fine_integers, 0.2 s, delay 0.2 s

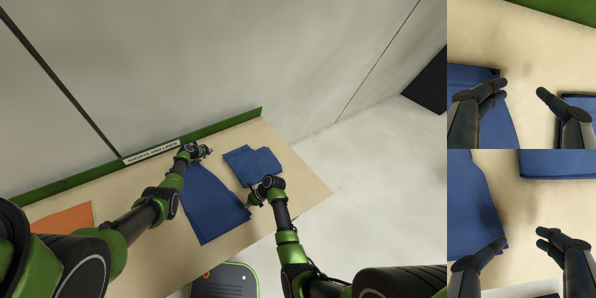R 457 -128 881, 16 -4 -99, 53 -84 12, 47, tips 0 -33 145, 12 31 146, -12 31 147. L 729 177 886, 37 1 -93, 52 -83 20, 47, tips 0 33 145, 12 -31 146, -12 -31 147. Base. Head 4 53. Camera 109 6 1796, 60 5 -80, 8 -100 0
45718,-12751,88104,29294,8543,2234,4680,0,-3258,14540,1151,3132,14638,-1152,3131,14654,72869,17666,88605,28585,8711,5562,4665,0,3262,14546,1152,-3105,14630,-1151,-3120,14655,0,0,0,774,9212

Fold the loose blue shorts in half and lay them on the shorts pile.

45674,-12749,91615,29294,8546,2207,4699,0,-3308,14530,1151,3164,14632,-1152,3138,14638,72852,17660,92187,28581,8722,5549,4624,0,3237,14542,1151,-3078,14627,-1151,-3105,14649,9,-7,-2,774,9212
